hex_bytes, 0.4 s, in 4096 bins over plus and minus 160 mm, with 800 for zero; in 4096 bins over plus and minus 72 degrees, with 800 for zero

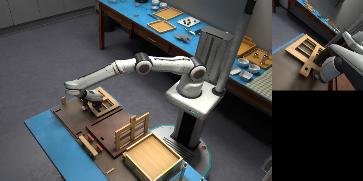R -199 1219 1223, 0 100 0, 75 0 66, 20, tips 22 48 175, 33 89 177, 9 88 177, -14 57 84, -30 57 76. Base. Camera 1255, 5 65 76, 100 -7 0

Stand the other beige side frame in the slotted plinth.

80880D7D5828802800F6F8008008008008008008008008008028027F380E7E880D800800800
